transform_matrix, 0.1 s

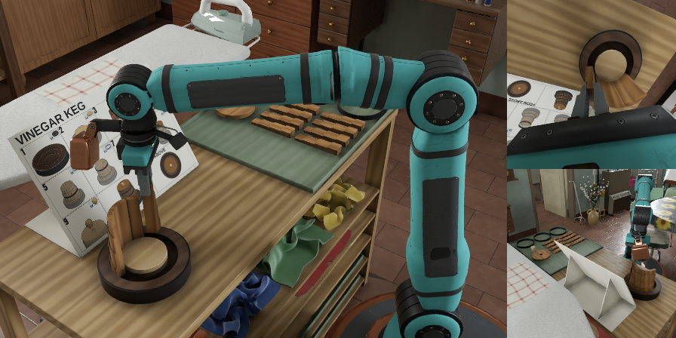R 587 358 181, 0 0 -100, -56 83 0, 10. Camera -172 965 938, 49 -63 -60, -79 -62 0
matrix: -0.830 -0.557 0.001 0.587 -0.557 0.830 0.000 0.358 -0.001 -0.001 -1.000 0.181; gripper: 0.010

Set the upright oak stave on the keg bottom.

matrix: -0.830 -0.557 0.001 0.588 -0.557 0.830 0.000 0.361 -0.001 -0.001 -1.000 0.176; gripper: 0.000
